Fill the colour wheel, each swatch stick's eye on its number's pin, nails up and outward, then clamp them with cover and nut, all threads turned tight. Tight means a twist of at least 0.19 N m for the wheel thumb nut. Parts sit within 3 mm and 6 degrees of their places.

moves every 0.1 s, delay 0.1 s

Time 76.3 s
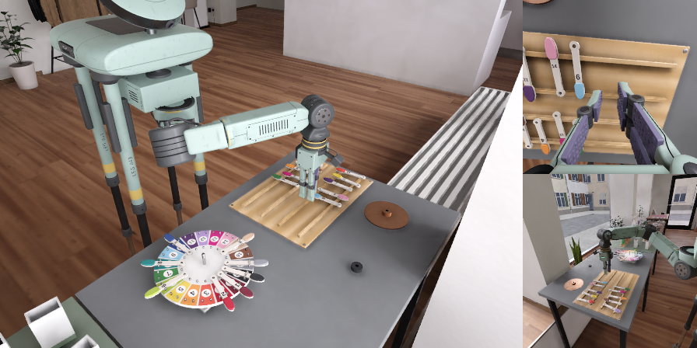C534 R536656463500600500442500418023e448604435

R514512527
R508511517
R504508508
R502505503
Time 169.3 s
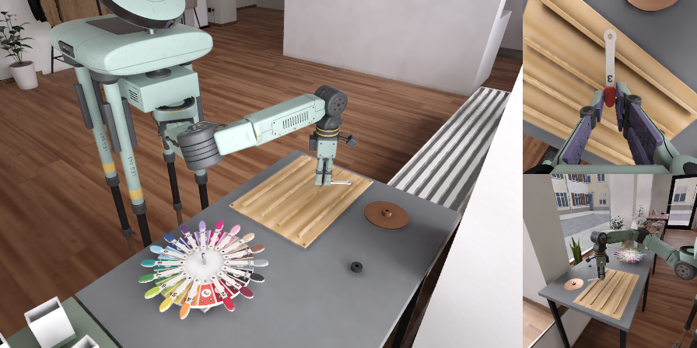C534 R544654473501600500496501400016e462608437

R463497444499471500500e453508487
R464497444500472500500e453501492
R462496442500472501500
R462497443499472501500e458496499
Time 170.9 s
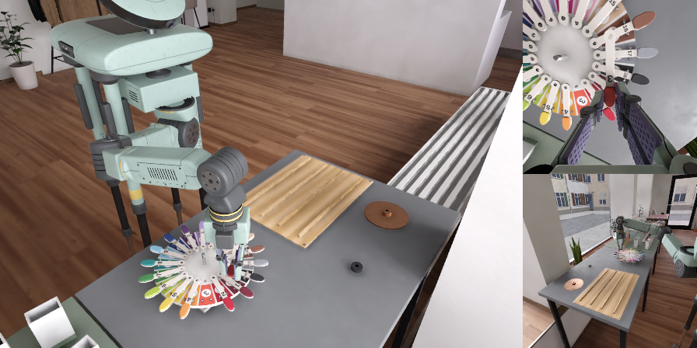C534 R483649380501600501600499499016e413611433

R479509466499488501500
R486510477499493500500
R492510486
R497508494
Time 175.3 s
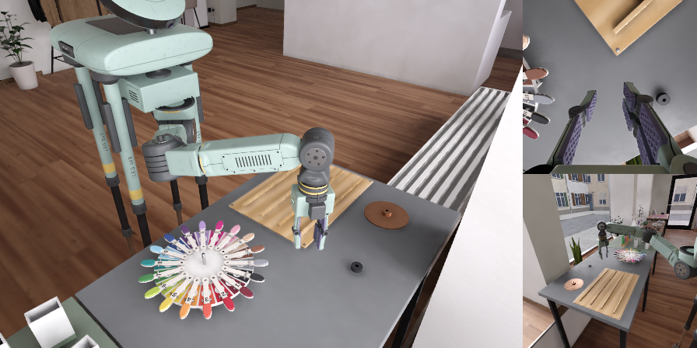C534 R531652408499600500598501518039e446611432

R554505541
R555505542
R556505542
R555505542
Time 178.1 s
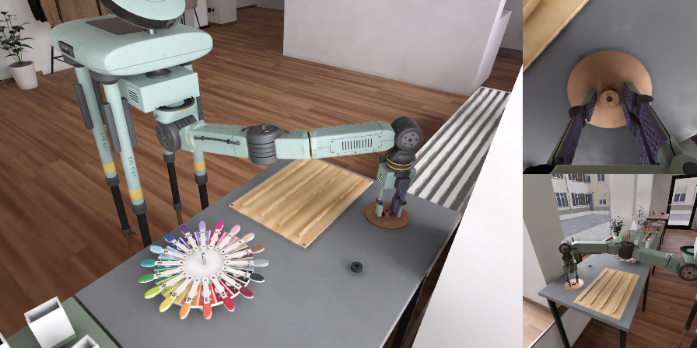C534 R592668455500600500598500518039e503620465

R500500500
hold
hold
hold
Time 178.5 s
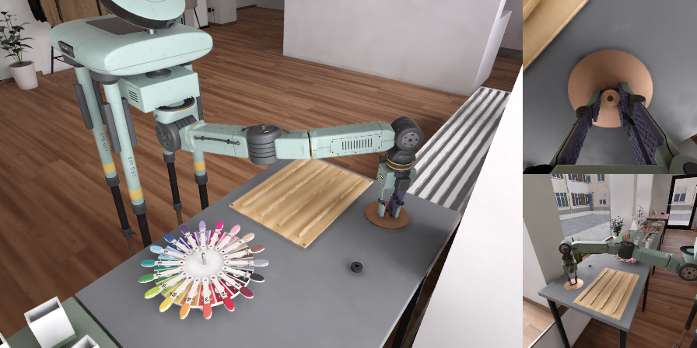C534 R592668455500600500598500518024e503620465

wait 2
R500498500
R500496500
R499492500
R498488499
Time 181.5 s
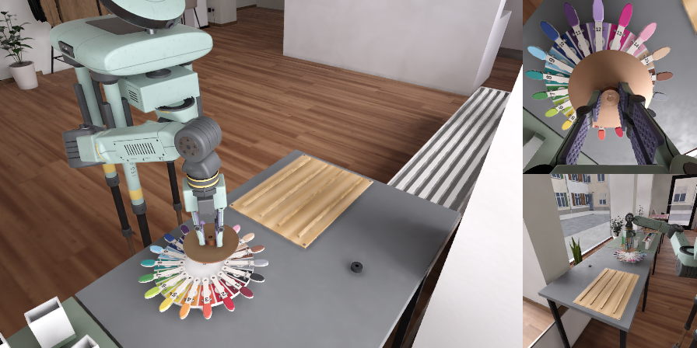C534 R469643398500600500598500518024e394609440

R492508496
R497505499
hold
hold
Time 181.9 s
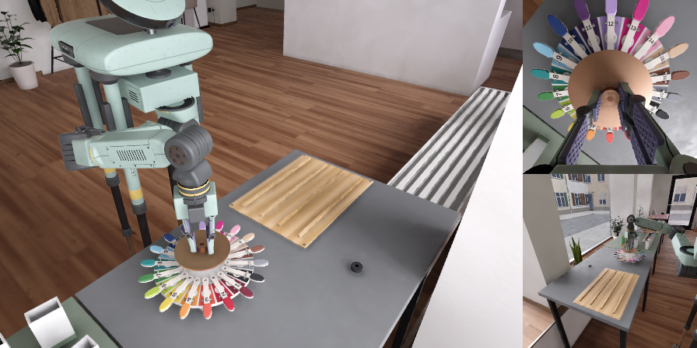C534 R467646397500600500598500518024e392610441

hold
R501500499
R501501499
R501503499
R500505499
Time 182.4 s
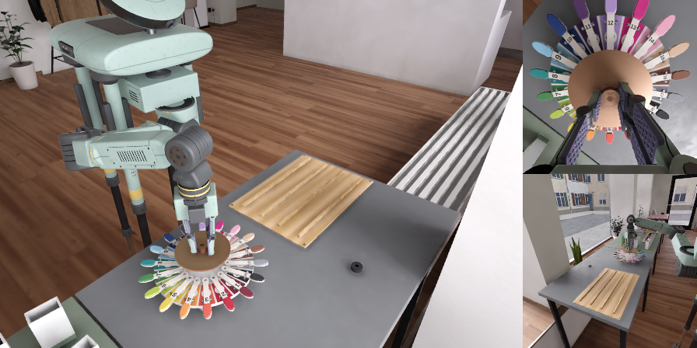C534 R467646397500600500598500518024e392610440

R500507499
R500508500
R500508500e498500501
R500509500e497496503
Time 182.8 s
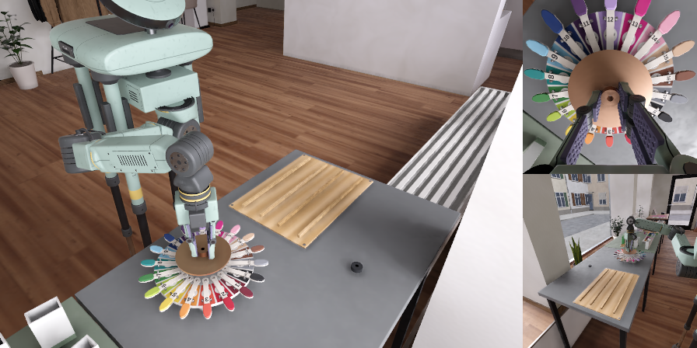C534 R467649396500600500598500518024e391612440

R500510500e497494504
R500510500e497496503
R500511500e497499502
R500513500
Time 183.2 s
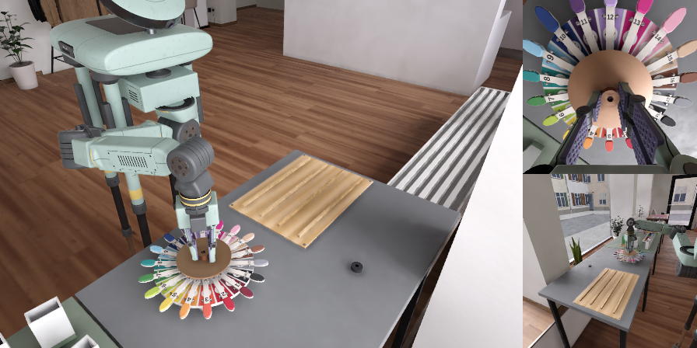C534 R467651397500600500598500518024e391610441

R500515500
R500516500
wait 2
R500514499
R500511500
R499507500
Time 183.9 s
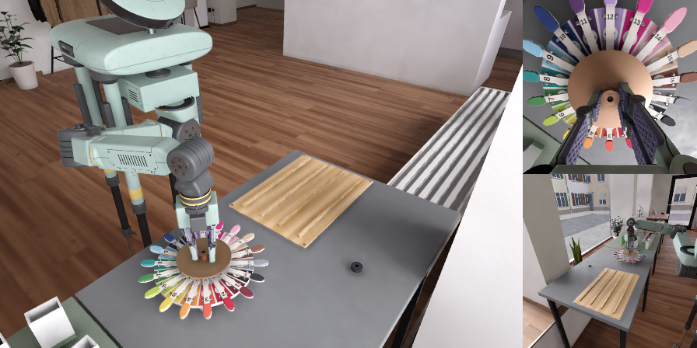C534 R467652397500600499598500518024e391609441

R499503500
R499500500
R499498500
hold
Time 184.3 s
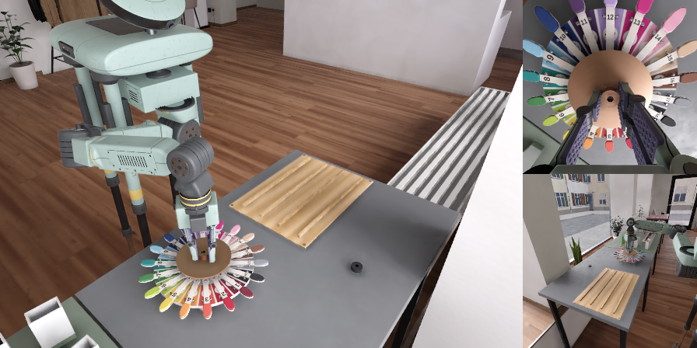C534 R467652397500600500598500518024e391609442

R500498500
hold
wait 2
R500501500
R500503500
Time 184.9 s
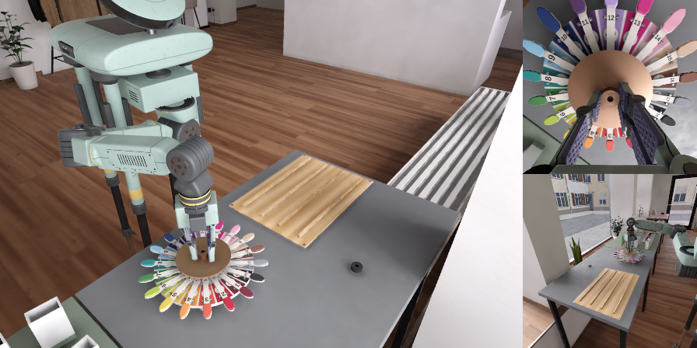C534 R467651396500600500598500518024e391609442

R500505500
R500506500
R500506500
R500506500
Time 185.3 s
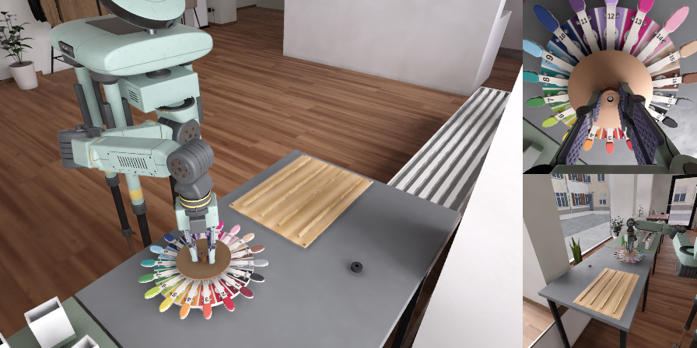C534 R467653396500600500598500518024e390609442

R500505500
R500505500
R500504500
hold
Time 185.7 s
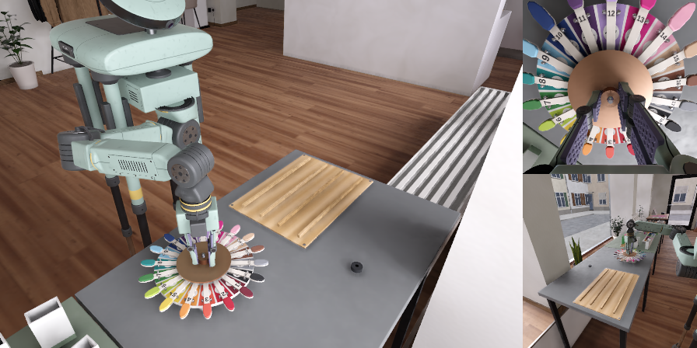C534 R467655396500600500598500518024e390611441

R500501500
hold
hold
R500500500500500500510
hold
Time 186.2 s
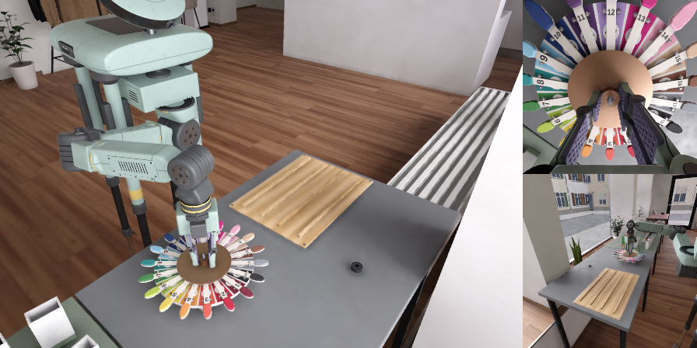C534 R467656396500600500598500518024e390611441

hold
hold
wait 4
R500499500
R500497500
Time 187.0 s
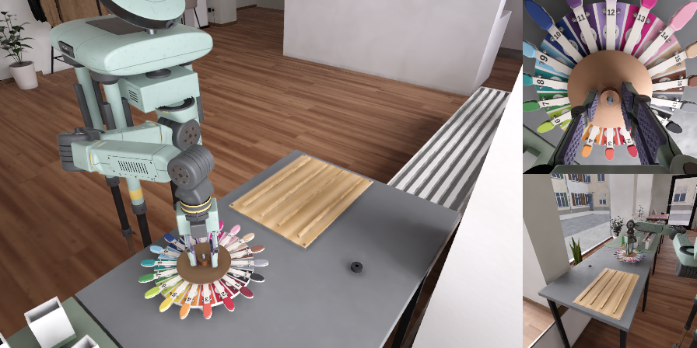C534 R467656396500600500598500518034e390611441

R500493500
R501489500
R502486500
R504485501500500500505
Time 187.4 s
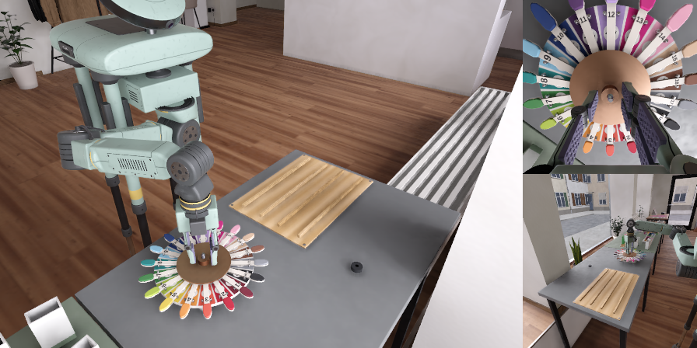C534 R467653396500600500598500518034e390610441

R510484501
R519485501
R533489502
R545494503
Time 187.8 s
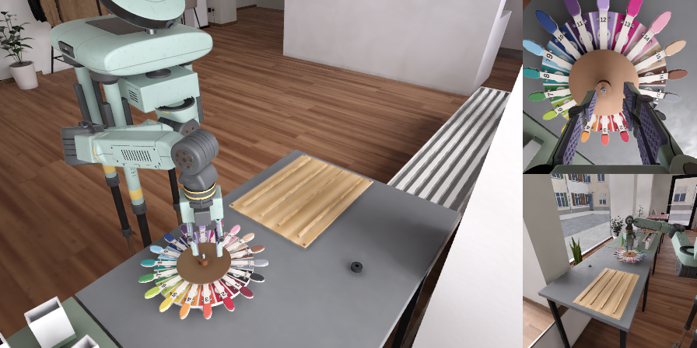C534 R471647397500600500598500518039e395607441

R556501504
R561507504
R566510505
R567512505
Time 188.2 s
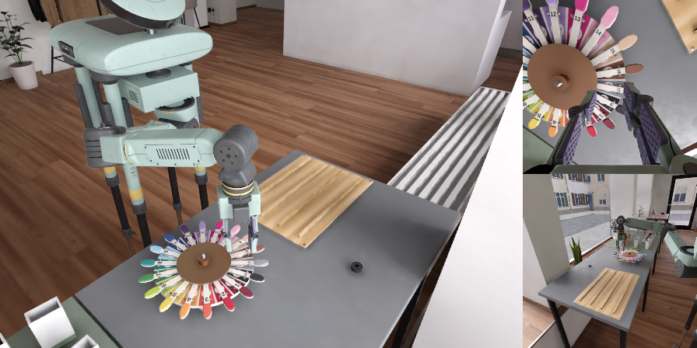C534 R492646398500600500598500518039e412605435

R567513504
R568514504
R568514504
R566513504
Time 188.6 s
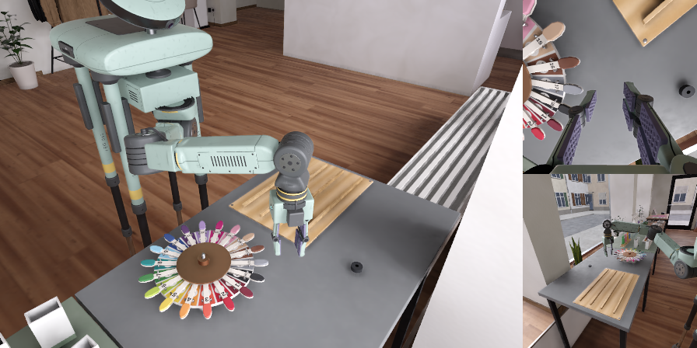C534 R520651400500600501598500518039e437608432

R565513504
R559514503
R551514503
R541514502
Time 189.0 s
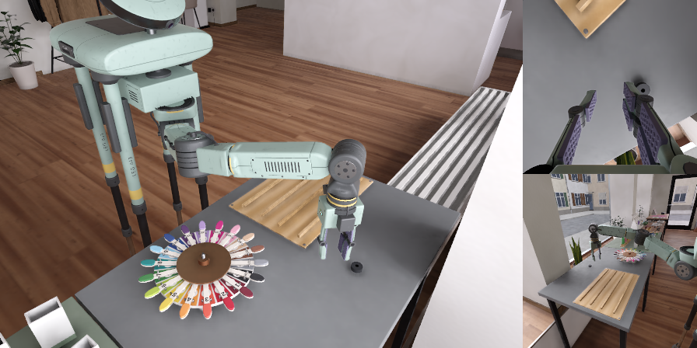C534 R546657402499600501598500518039e465612437

R528513501
R518512500
R508509499
R503505499
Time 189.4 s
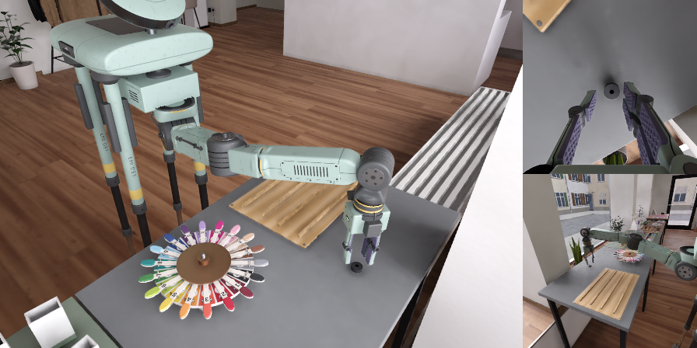C534 R558662403500600500598500518039e480616444

hold
hold
R500500500
hold
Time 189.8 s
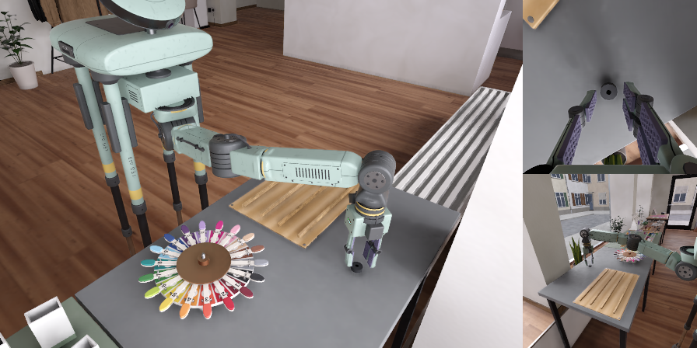C534 R559663403500600500598500518039e480617444

hold
R500501500
R499504500
R499507500
R499509499
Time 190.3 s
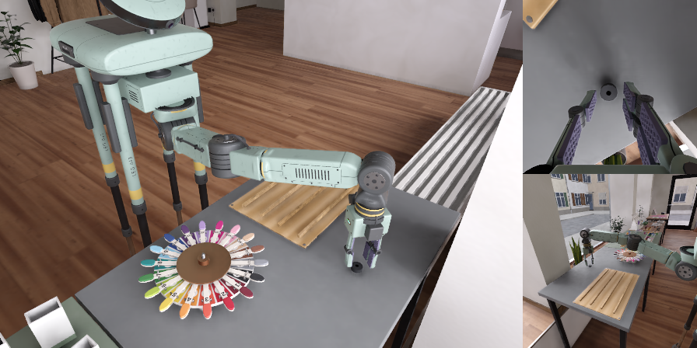C534 R559664403500600500598500518039e480617444

R499510499
R499510500
R500507500
R500504500
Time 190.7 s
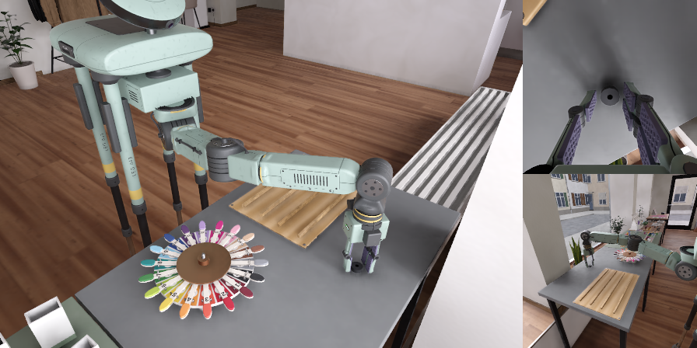C534 R559668403500600500598500518039e478619442

hold
R500501500
hold
R500500500500500500478
hold
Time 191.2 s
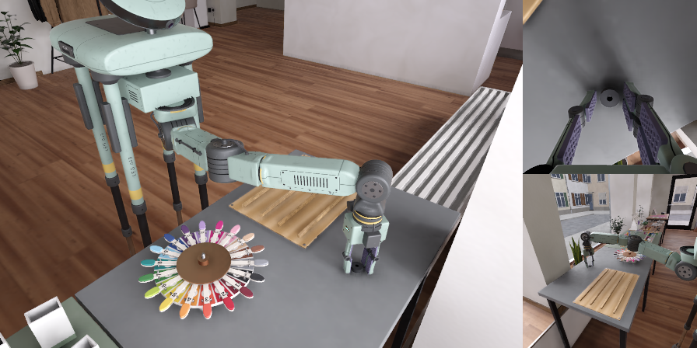C534 R559669403500600500598500518039e478619442

hold
hold
hold
hold
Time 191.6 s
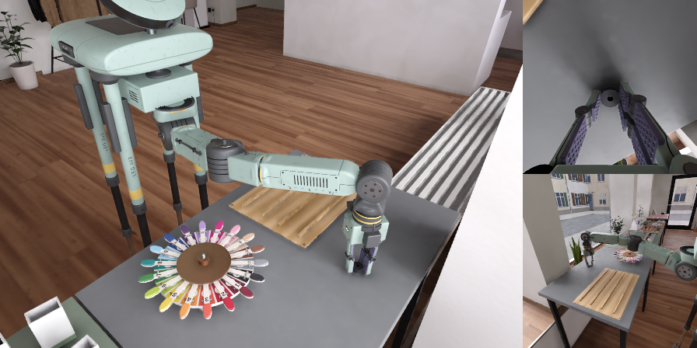C534 R559669403500600500598500518026e478619442

hold
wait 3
R500498500
R500496500
R500492500
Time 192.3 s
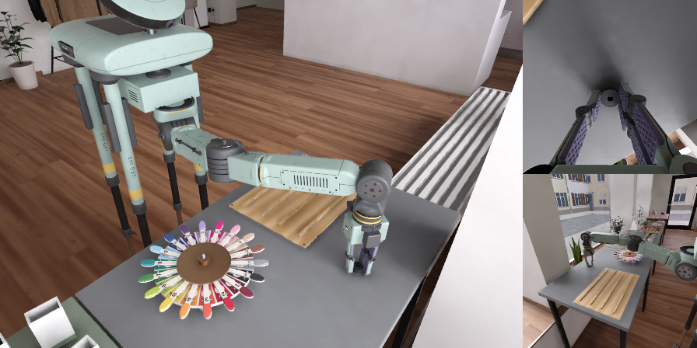C534 R559668403500600500598500518025e478619442

R498489500
R492486500500499500500
R484484499500498500500
R471482498501496500500
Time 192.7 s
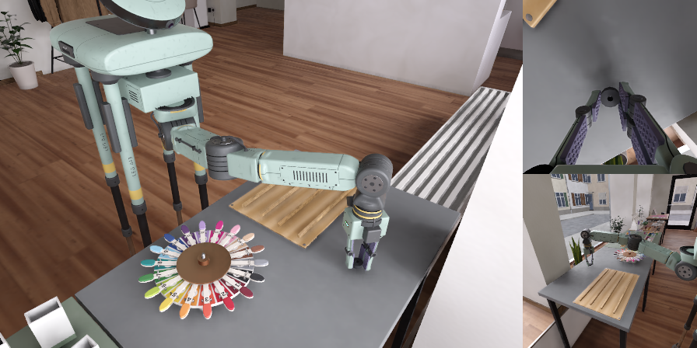C534 R558664403500600500598500519025e477617442

R459481497501493500500
R447482496501490500500
R439482496501488501500
R433482496501486501500
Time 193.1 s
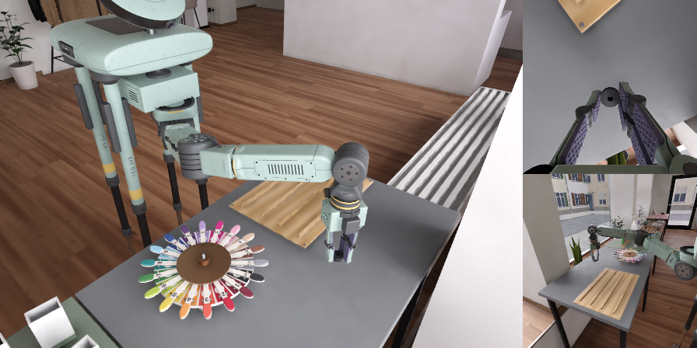C534 R539656401501600500596500529025e453611434

R432482496501485501500
R431482496501484500500
R431482495501484500500
R430482495501484501500
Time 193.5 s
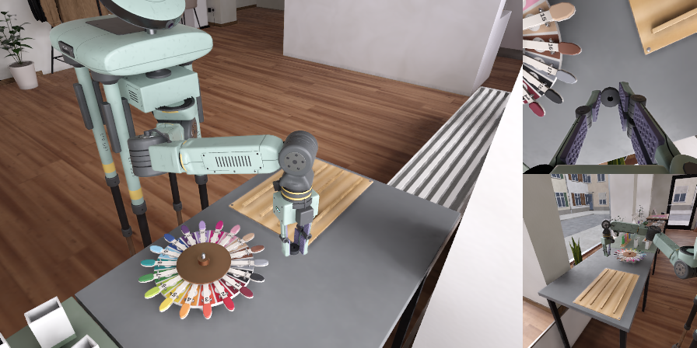C534 R515650400501600500589500546025e432608432

R431483496501484501500e444493511
R435486496501486501500
R437489496500487501500
R447497496500490501500
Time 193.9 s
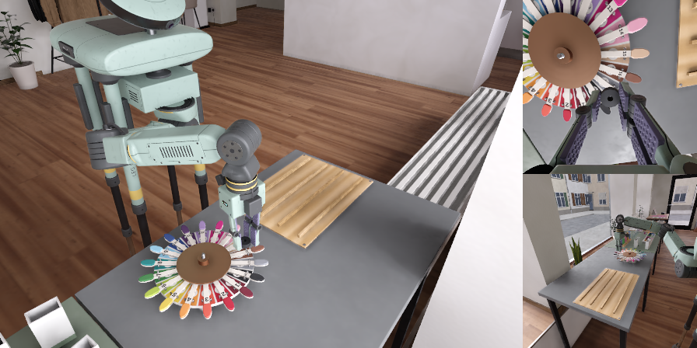C534 R488643398501600500577500564025e408606436

R457504497501493501500
R469508497
R481509498500498500500
R491508499
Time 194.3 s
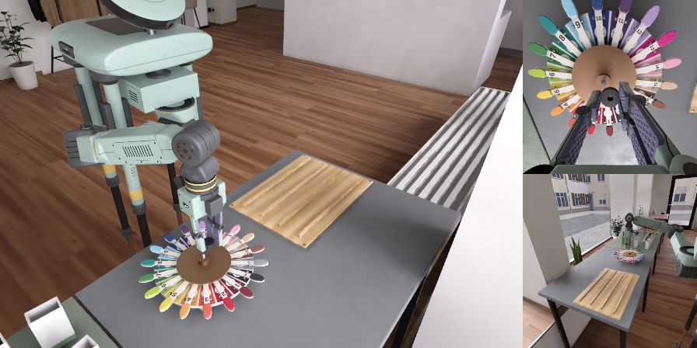C534 R469643397500600500570500572025e394608440

R497505500
hold
hold
hold
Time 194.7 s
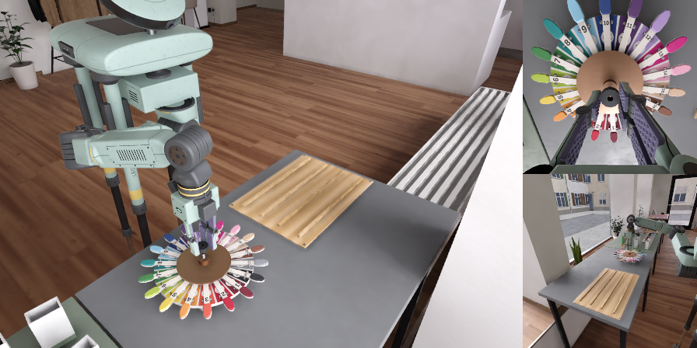C534 R467645397500600500569500572025e392610441

R500501500
R500502500
R500504500
R500505500
R500507500
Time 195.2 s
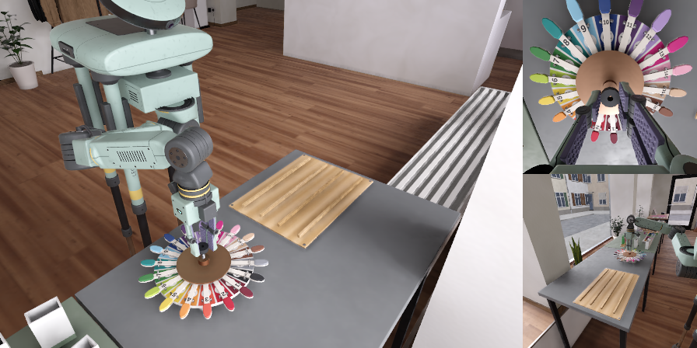C534 R467647397500600500569500572025e392610441

R500507500
R500507500
R500506500
R500504500
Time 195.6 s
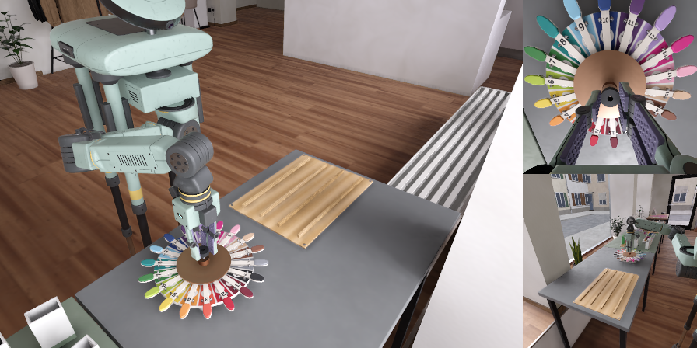C534 R467649397500600500569500572025e391611440

R500503500
hold
hold
R500501500500509500500
R500500500500521500500
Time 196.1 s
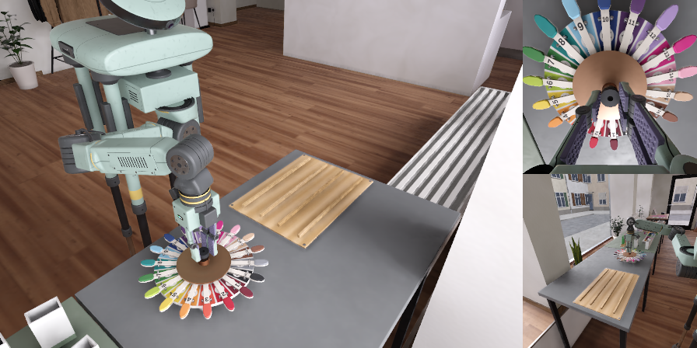C534 R467650397500600500570500572025e391612440

R500500500500536500500
R500500500500549500500
R500500500500557500500
R500500500500559500500e500482507
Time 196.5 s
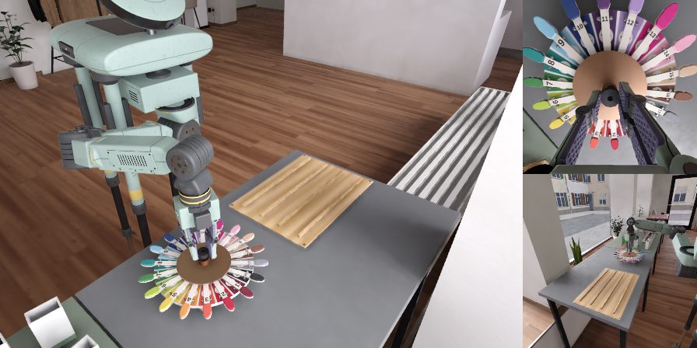C534 R467650397500600500594500534025e391609441

R501500500500560500500
R501500500500560500500
R501500500500560500500e501493503
R501500500500559500500e501497501
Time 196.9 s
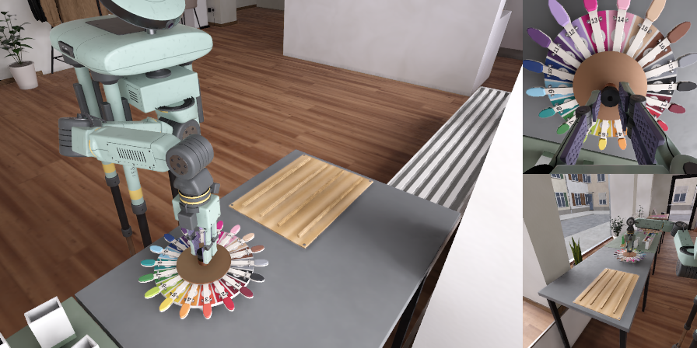C534 R467650397500600500588500453025e391602444

R501500500500560500500e500500500
R501500500500560500500e501501499
R501501500500560500500
R501501500500560500500e500502499
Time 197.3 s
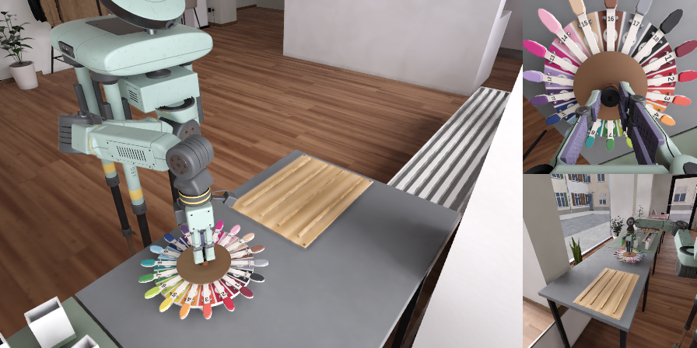C534 R467650397500600500524500403025e391602445

R501501499500560500500
R501501499500559500500e501504497
R501501499500560500500e501500499
R501501499500559500500e501503498
